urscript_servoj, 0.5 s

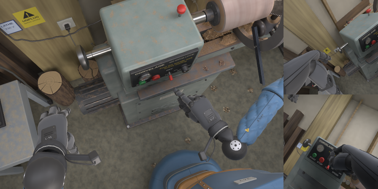R joints 91 14 -94 133 12 -104 103, 437 42 378, 58 22 -78, 79 8 61, 0, tips 35 77 95, 29 107 123, 6 40 65, -13 37 60. L joints 123 72 -76 104 90 -98 32, 443 402 553, 0 0 -100, -100 0 0, 96, tips 17 13 122, 29 -106 123, 6 -107 125, -18 -107 121. Torso joints 427. Camera 303 246 1215, 25 -9 -96, -35 -94 0
servoj([1.5950, 0.2514, -1.6339, 2.3210, 0.2068, -1.8155, 1.8036]) # right
rq_move(255) # right
set_thumb([0.035, 0.077, 0.095]) # right
set_index([0.029, 0.107, 0.123]) # right
set_middle([0.006, 0.040, 0.065]) # right
set_ring([-0.013, 0.037, 0.060]) # right
servoj([2.1405, 1.2537, -1.3195, 1.8160, 1.5641, -1.7063, 0.5576]) # left
rq_move(0) # left
set_thumb([0.017, 0.013, 0.122]) # left
set_index([0.029, -0.106, 0.123]) # left
set_middle([0.006, -0.107, 0.125]) # left
set_ring([-0.018, -0.107, 0.121]) # left
set_torso([0.427])

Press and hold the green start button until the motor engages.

servoj([1.4522, 0.0492, -1.9055, 1.9911, -0.1943, -1.7024, 1.9630]) # right
set_index([0.030, 0.111, 0.121]) # right
set_ring([-0.013, 0.037, 0.059]) # right
servoj([2.1402, 1.2530, -1.3195, 1.8173, 1.5640, -1.7058, 0.5594]) # left
